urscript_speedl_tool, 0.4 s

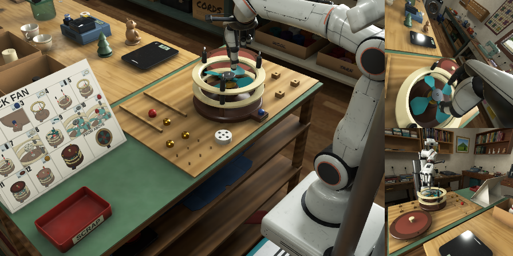R 116 686 1245, 0 100 1, -6 -1 100, 38, tips 21 26 177, 21 108 178, 9 62 105, -14 57 94, -30 55 85. Base. Camera 883, -2 62 78, 100 3 0

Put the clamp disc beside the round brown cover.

speedl(in_tool([0.026, -0.001, 0.094, -0.01, -0.01, -0.30]), a=5)
rq_move(185)
set_thumb([0.000, 0.000, 0.000])
set_index([0.000, 0.000, 0.000])
set_middle([0.000, 0.000, 0.000])
set_ring([0.000, 0.000, 0.000])
set_little([0.000, 0.000, 0.000])
set_base([0.000, 0.000, 0.000])
